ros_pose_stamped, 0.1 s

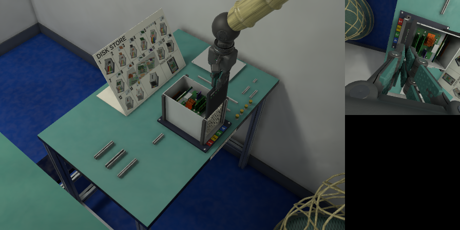R 626 -259 318, -1 -3 -100, 83 -56 1, 5. Base. Camera 699 627 1187, 6 -63 -77, -99 -10 0
pose: {position: {x: 0.6258, y: -0.2591, z: 0.3180}, orientation: {x: 0.882, y: 0.471, z: -0.012, w: 0.013}}
gripper: {position: 0.0055}
base: {forward: 0.0000, left: 0.0000, turn_left: 0.000}

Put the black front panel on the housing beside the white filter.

pose: {position: {x: 0.6269, y: -0.2582, z: 0.3143}, orientation: {x: 0.882, y: 0.471, z: -0.012, w: 0.013}}
gripper: {position: 0.0000}
